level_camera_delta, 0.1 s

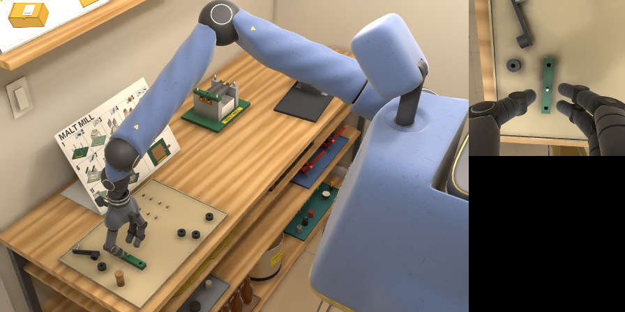R -304 1225 1109, -1 100 0, 54 1 84, 33, tips 0 -29 177, 15 27 178, -15 27 178. Base. Camera 1297, 0 63 78, 100 -1 0

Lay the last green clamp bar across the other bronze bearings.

R500504500t500500500i500499500m500500500 B500500500
